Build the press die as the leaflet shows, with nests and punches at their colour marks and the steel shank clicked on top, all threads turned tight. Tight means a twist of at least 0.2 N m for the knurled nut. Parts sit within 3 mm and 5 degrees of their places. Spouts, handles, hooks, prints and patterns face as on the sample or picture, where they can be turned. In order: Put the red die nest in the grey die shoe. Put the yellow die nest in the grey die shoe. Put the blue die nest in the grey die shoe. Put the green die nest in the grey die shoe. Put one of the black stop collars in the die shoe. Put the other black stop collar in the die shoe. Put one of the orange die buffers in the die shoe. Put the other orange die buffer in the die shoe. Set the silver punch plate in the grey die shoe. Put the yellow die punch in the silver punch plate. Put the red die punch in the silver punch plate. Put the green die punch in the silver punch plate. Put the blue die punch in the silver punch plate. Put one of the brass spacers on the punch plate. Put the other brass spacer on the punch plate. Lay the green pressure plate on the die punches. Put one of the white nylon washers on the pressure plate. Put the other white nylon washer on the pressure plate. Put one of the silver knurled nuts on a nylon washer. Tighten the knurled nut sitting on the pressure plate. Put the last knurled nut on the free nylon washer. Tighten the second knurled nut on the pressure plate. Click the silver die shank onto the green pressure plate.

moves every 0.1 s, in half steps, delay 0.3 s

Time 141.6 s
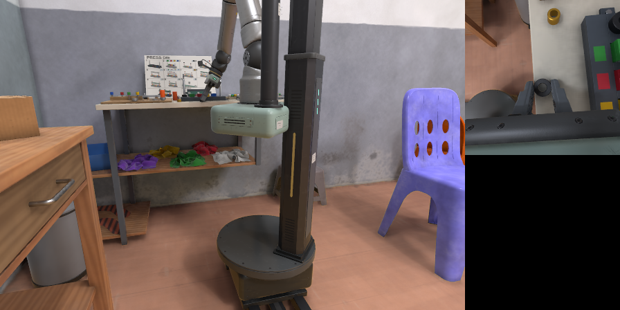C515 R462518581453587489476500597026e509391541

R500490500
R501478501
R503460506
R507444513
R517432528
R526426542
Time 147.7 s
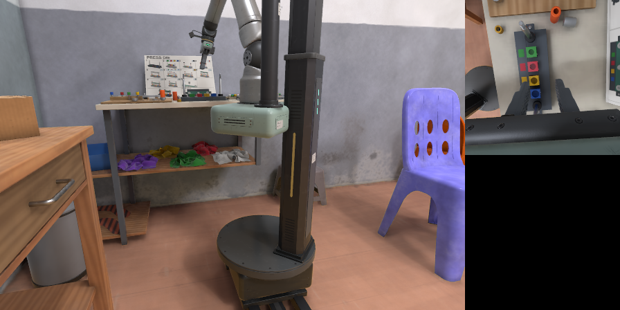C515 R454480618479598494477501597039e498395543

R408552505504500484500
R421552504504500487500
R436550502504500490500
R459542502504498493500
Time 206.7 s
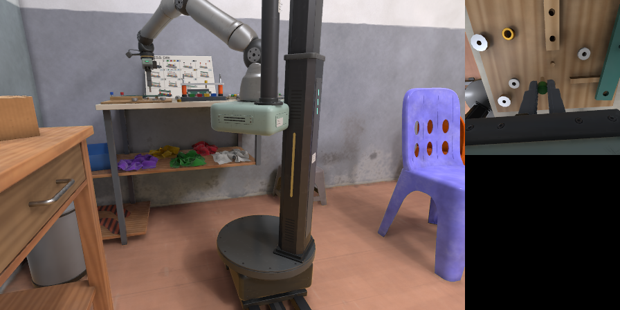C515 R394500598500600500476500597014e458418538

R500522500
R500528500
R500526500
R500522500
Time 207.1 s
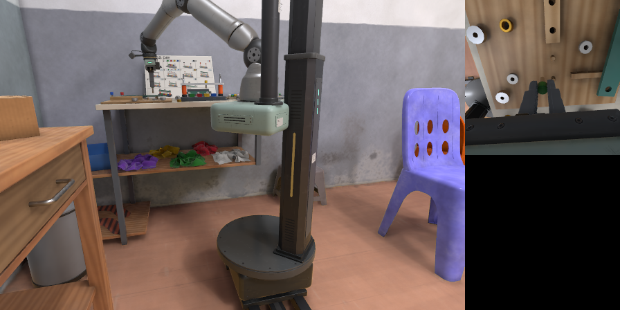C515 R396502598500600500476500597014e458417538

hold
R499504499
hold
R500500500
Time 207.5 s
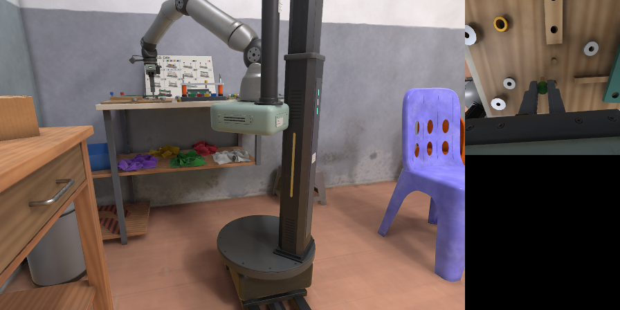C515 R396507598500600500476500597014e457419538

R500500500500498500513
hold
hold
hold
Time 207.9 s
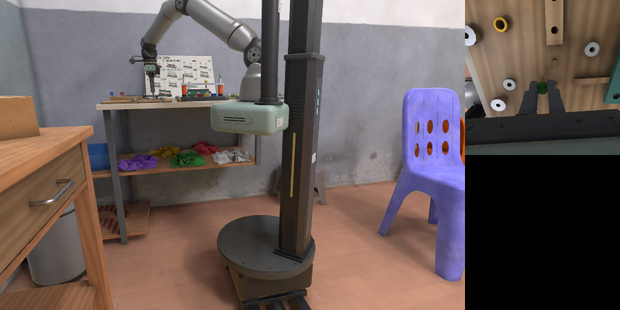C515 R396507598500600500475500597023e457419538

R500498500501500501504
R496492499
R487484499499500501500
R467478496497500506500
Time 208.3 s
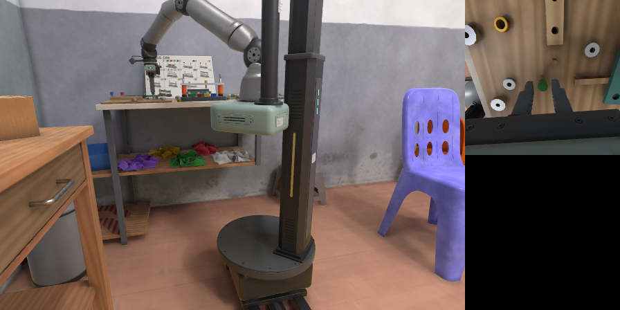C515 R396507598499600500475499597031e457419538

R448476494497502509500
R424478490497500509500
R407480487497500511500
R399482486497500514500
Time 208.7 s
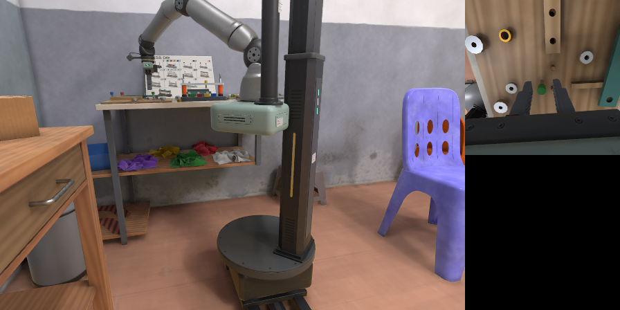C515 R389502597496600499475500597031e456421539

R401484487497500514500
R418490490496500510500
R441494492499500507500
R465496496500500506500e485602533
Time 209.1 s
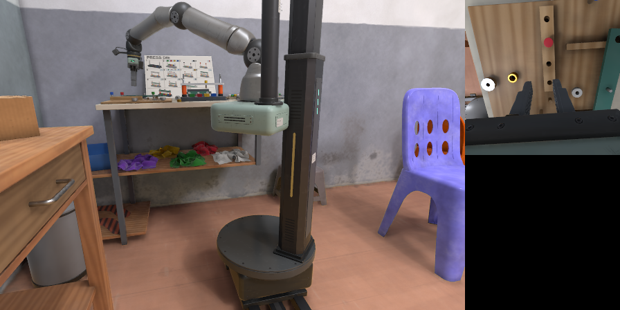C515 R367498595487599497475500597031e449436543

Re495564520
R499500501
hold
hold
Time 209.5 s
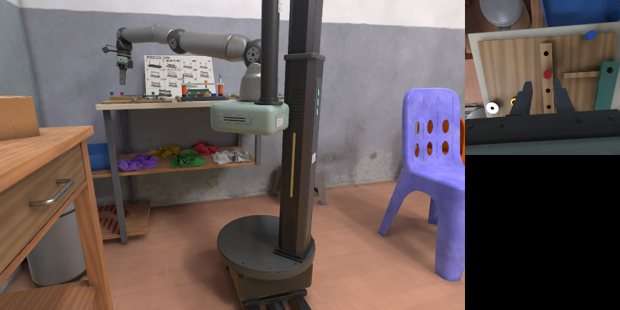C515 R359497593483599496475500597031e445456550

hold
R496502501499502504500e501466490
R496504501499504507500e505430477
R499504501499508510500
R494506503497510514500
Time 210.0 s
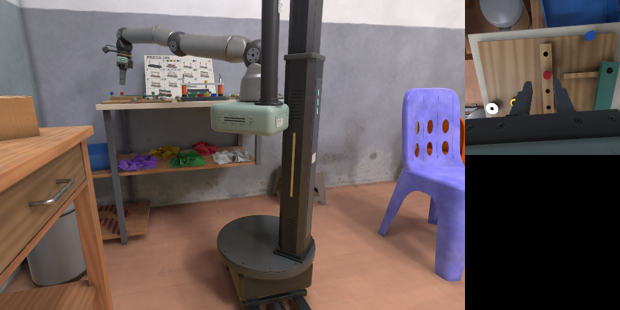C515 R359497593483598496475500597031e445453549

R492510506496512518500
R492512506496514521500
R494510506497514520500
R496508504497512517500
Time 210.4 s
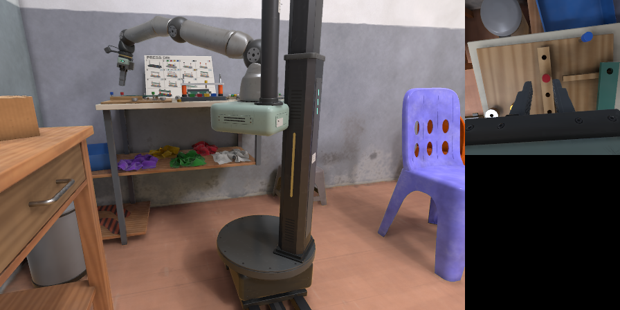C515 R358499594473596495482500598031e448439545

R496506501497508511500
R497504500499506507500
hold
hold
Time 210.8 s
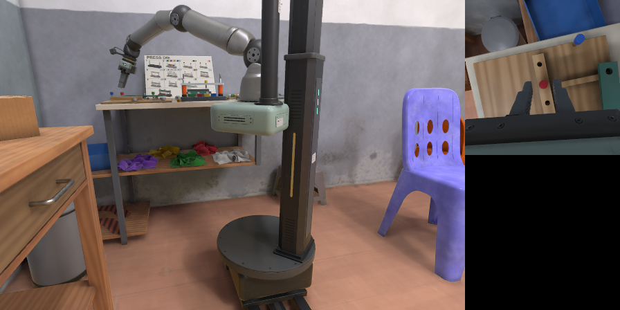C515 R356501595460591496491500600031e451431544

hold
R500508500e500514500
R500514500
R500522500
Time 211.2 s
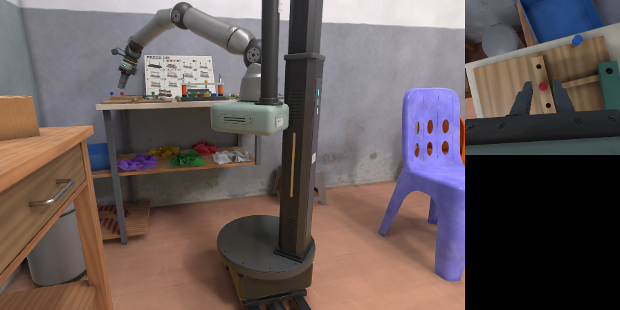C515 R356501595458590497493500600031e452431543

R500526500501498499500
R499528501
R499518501500500500500
hold
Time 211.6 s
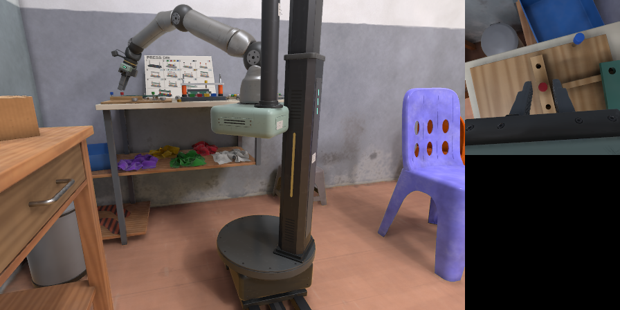C515 R356505595458591497493500600031e451434544

hold
hold
R500500500500500500469
hold
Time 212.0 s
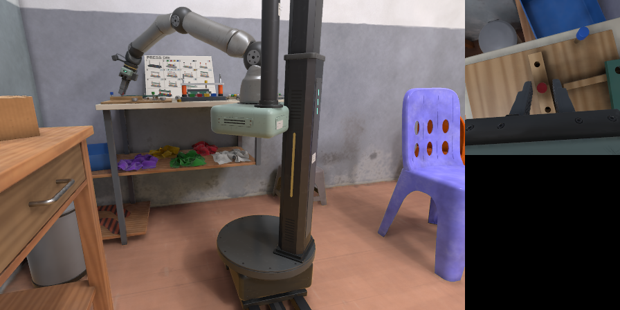C515 R356508595458591497493500600031e451435544

hold
hold
hold
hold
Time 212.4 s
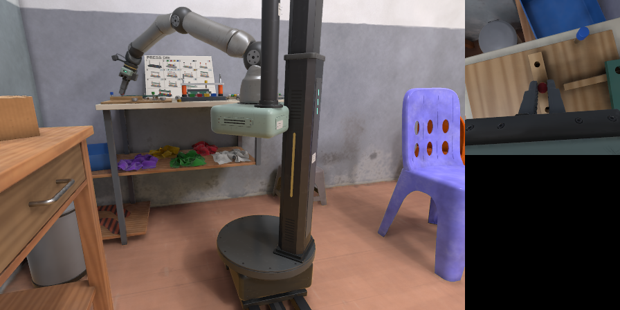C515 R356508595458591497493500600014e451435544

R500492500
R500480500
R501464501
R504454504
R520452514
R540454525
R567458529
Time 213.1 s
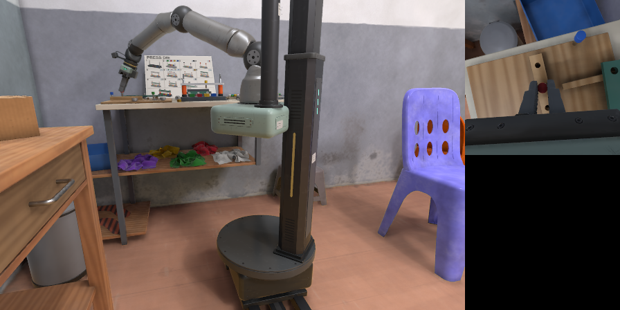C515 R356503595458591497493500600014e452432544

R587462526
R596468521
R598474520
R598476517
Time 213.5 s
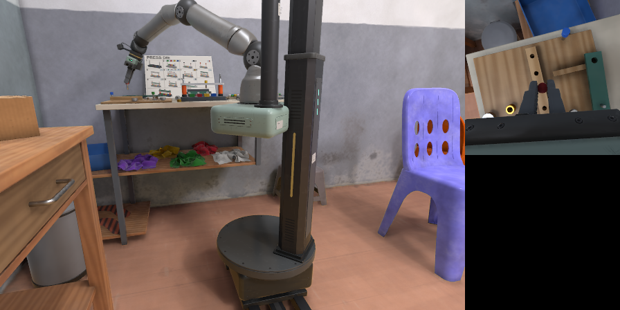C515 R367493601458591497493500600014e461420544

R598476517
R599476519
R599478519
R598478517
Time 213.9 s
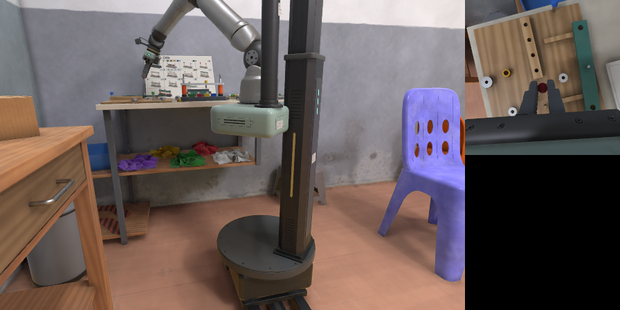C515 R389487605458591497493500600014e474407542

R598478517
R599478516
R601478517
R599480516
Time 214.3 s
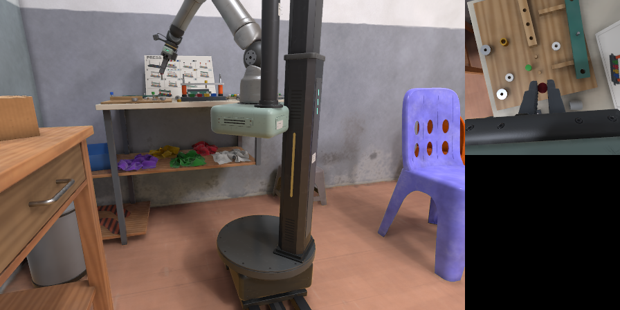C515 R412482609458591497493500600014e487398540

R599486513499502499500
R600498506
R595510497
R572526489
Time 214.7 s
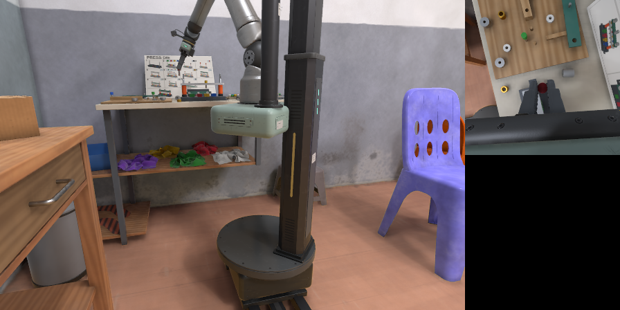C515 R434477612458591497493500600014e498392537

R548536482
R524532484
R508522491
R500512497
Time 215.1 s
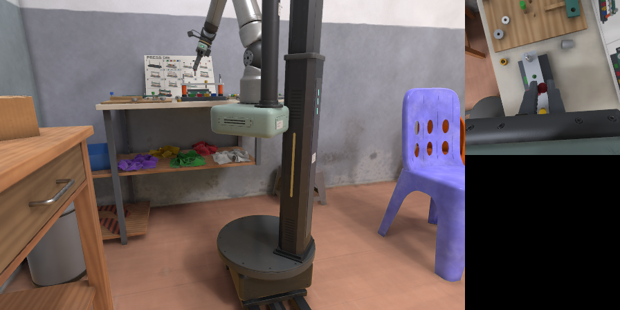C515 R452481611458591497494500600014e504389535

hold
hold
R500508500501500501500
R500516500501500504500
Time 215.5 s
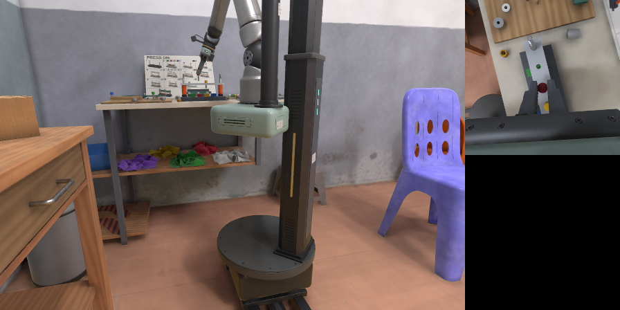C515 R454485609458591497494500600014e504389535

R500518500
R500516500
R499522499
R500528500
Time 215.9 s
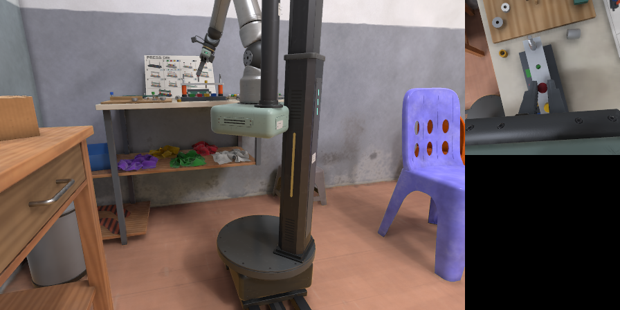C515 R454487609457590498494500600014e504390536

R500526500
R501522499
R501512499
hold
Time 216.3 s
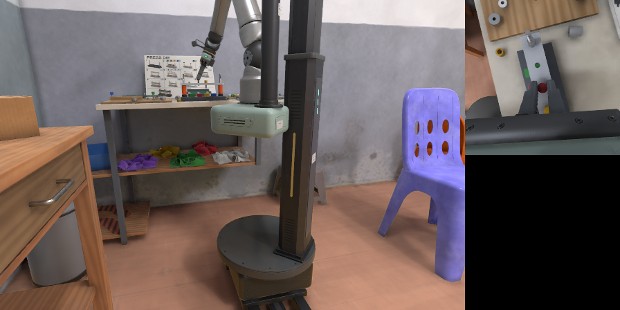C515 R454493609457590498494500600014e503391538

hold
R500502500500500500513
hold
hold
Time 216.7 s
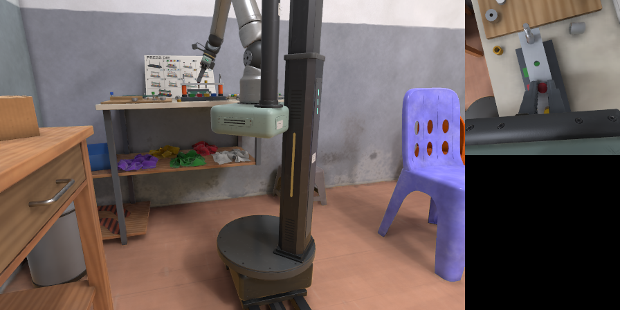C515 R454495609457590498494499600014e503391539

hold
R500498500
R500490500
R499476501
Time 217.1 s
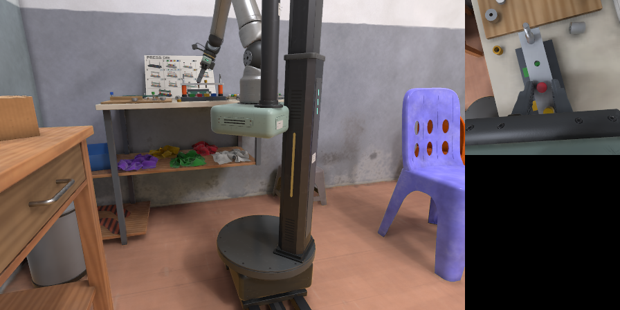C515 R454495609457590498494499600027e503391539

R494454500500500494500
R487440496500500492500
R460440492501500487500
R428452488501500484504
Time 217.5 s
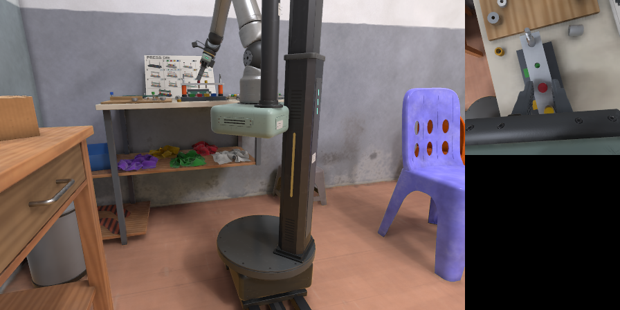C515 R454489609458591498494500600027e504390536

R406478484501500482500
R401504481501500482500
R398520481501500482500
R401526481501498482500
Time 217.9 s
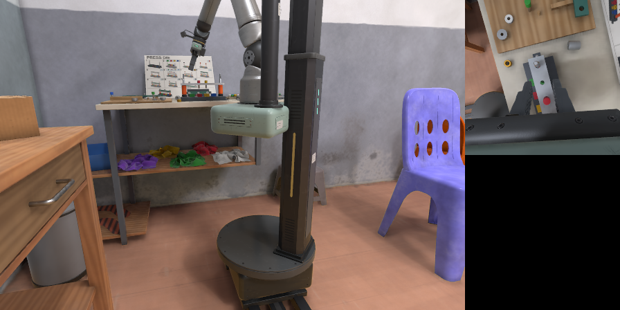C515 R440479606469595498494500600031e498391533

R402532483503498483500
R404536481501500484500
R408544483500500483500
R416550485503500483500
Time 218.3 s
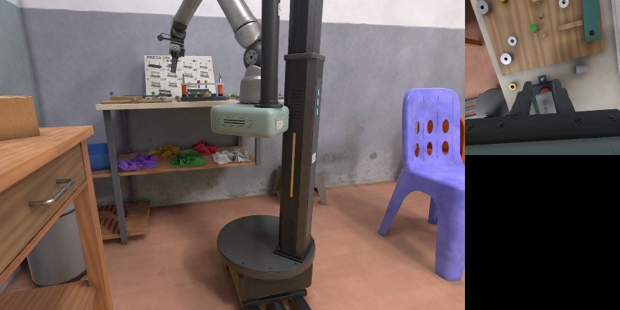C515 R418485602483599499493500600031e481399535

R432556487503500486500
R455556489500500489500
R479544496500500492500
R493528499
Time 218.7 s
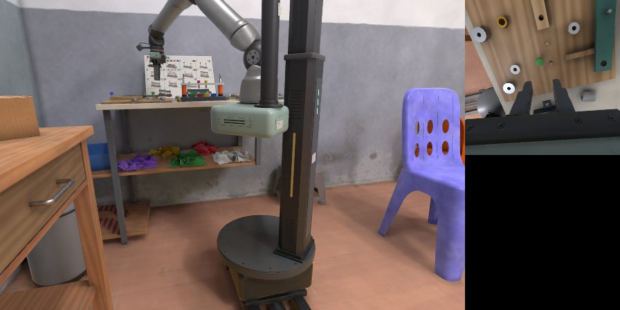C515 R399496599496600500493500600031e464413538

R500512500
R501504501500500500500
hold
hold
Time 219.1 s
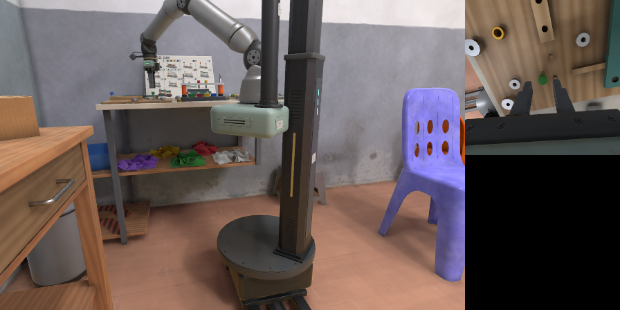C515 R396502598500600500493500600031e459418539

R500504500
R500512500
R500524500
R500530500
R500524500
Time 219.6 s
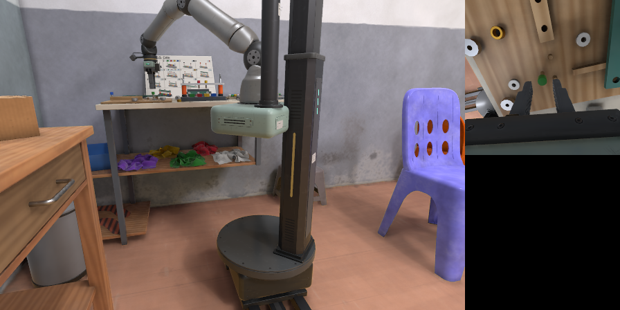C515 R396504598500600500493500600031e459419539

R500516500
hold
hold
R500500500500500500469
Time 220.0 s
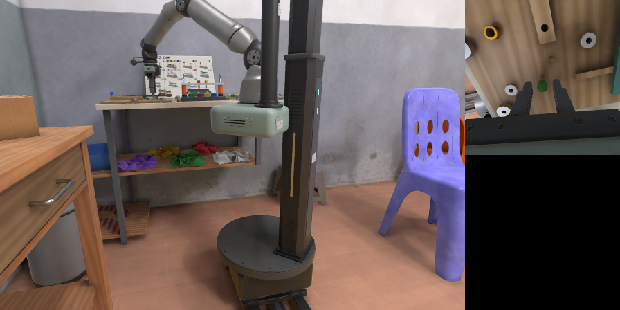C515 R396509598500600500493500600031e458420539

hold
hold
hold
hold
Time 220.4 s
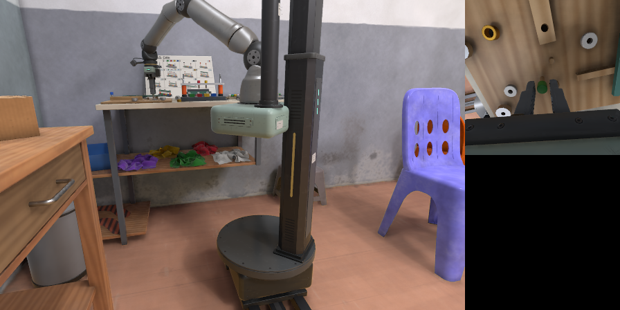C515 R396509598500600500493500600013e458421539

hold
R500492500
R500480503
R502466513
R509454523
R527442529
R547436532
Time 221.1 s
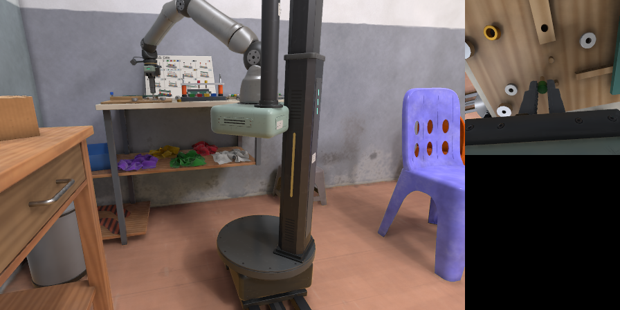C515 R396506599500600500493500600013e459420540

R564440529500502500500
R575446526
R582452519
R586458517
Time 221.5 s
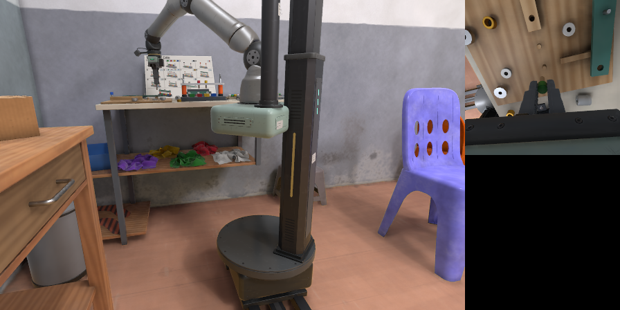C515 R404493605500600500493500600013e466413541

R586462515
R589468512
R591482502
R588496496
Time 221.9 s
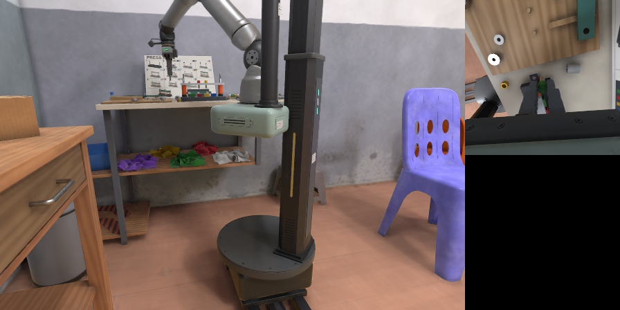C515 R423483610500600500494500600013e477403539

R566514486
R539530480
R518530484
R506520491
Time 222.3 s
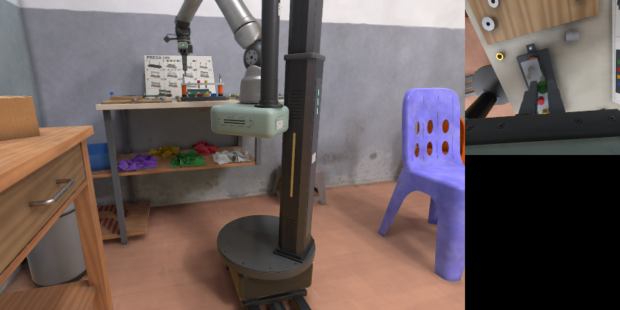C515 R442480610499600500494500600013e487396534

R500510497
hold
hold
hold
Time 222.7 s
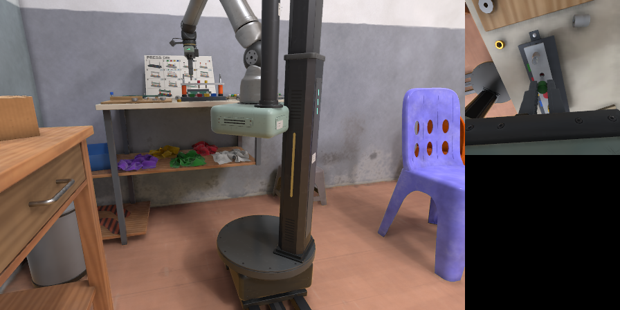C515 R446486607500600500494500600013e488395533

R500508500
R500514500
R500516500
R500516500503500500500
R500522500
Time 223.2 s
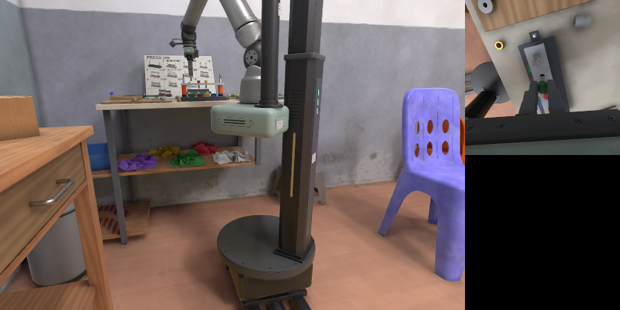C515 R446487607500600500494500600013e487395534

R500528500500500500500
R500528500
R500522500
R500512500
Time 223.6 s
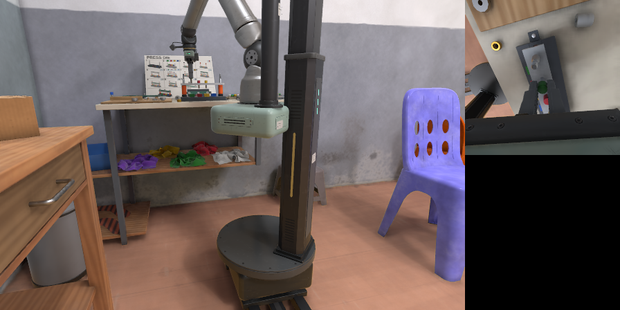C515 R446492607500600501494499600013e486396535

hold
hold
R500500500500500500513
hold
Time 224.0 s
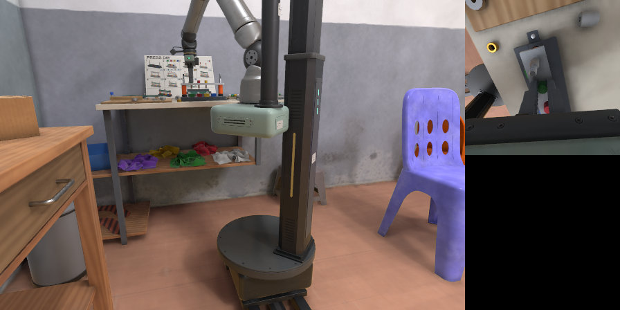C515 R446496607500600501494499600013e485397535

hold
hold
R500494500
R500486500
